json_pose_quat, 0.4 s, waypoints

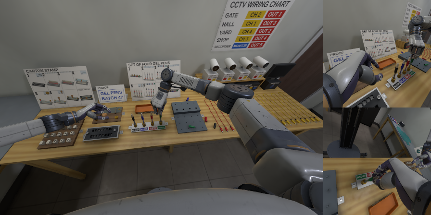R 543 -52 138, 0 0 -100, -75 66 0, 2, tips 14 39 124, 24 54 126, 5 56 125, -10 40 61, -21 39 56. L 534 249 175, 3 -73 -68, -92 24 -30, 10, tips 15 -29 124, 15 -64 125, 7 -44 74, -10 -40 66, -21 -39 60. Base. Head -7 49. Camera 128 -9 656, 66 -8 -75, -12 -99 0
{"right": {"position": [0.543, -0.052, 0.138], "rotation": [0.002, 0.410, -0.912, 0.000], "gripper": 0.002, "thumb": [0.014, 0.039, 0.124], "index": [0.024, 0.054, 0.126], "middle": [0.005, 0.056, 0.125], "ring": [-0.010, 0.040, 0.061], "little": [-0.021, 0.039, 0.056]}, "left": {"position": [0.534, 0.249, 0.175], "rotation": [0.210, 0.513, -0.760, 0.340], "gripper": 0.010, "thumb": [0.015, -0.029, 0.124], "index": [0.015, -0.064, 0.125], "middle": [0.007, -0.044, 0.074], "ring": [-0.010, -0.040, 0.066], "little": [-0.021, -0.039, 0.060]}, "base": [0.000, 0.000, 0.000], "head": [-0.120, 0.849]}

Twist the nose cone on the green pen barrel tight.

{"right": {"position": [0.542, -0.054, 0.137], "rotation": [0.000, 0.031, -1.000, 0.000], "gripper": 0.000, "thumb": [0.017, 0.054, 0.118], "index": [0.022, 0.045, 0.122], "middle": [0.005, 0.049, 0.122], "ring": [-0.010, 0.041, 0.058], "little": [-0.021, 0.040, 0.053]}, "left": {"position": [0.533, 0.249, 0.175], "middle": [0.006, -0.044, 0.073]}}
